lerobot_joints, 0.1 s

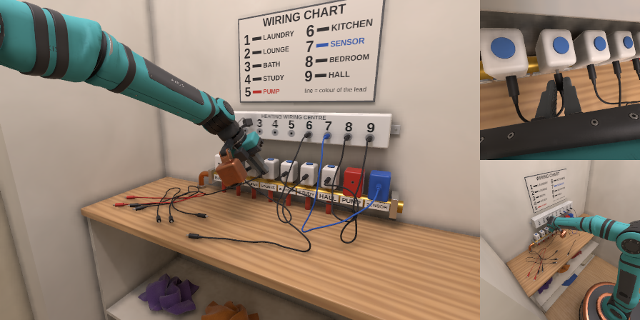R joints 7 10 100 -36 44 -167, 834 -182 131, 43 -46 -78, -9 -88 47, 12. Camera 80 -456 366, 88 41 -25, 42 -91 -2
{"j1.pos": 6.6, "j2.pos": 10.3, "j3.pos": 100.2, "j4.pos": -36.3, "j5.pos": 44.0, "j6.pos": -166.8, "grip.pos": 11}

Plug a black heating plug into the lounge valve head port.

{"j1.pos": 6.6, "j2.pos": 11.1, "j3.pos": 99.3, "j4.pos": -36.2, "j5.pos": 43.8, "j6.pos": -166.9, "grip.pos": 0}
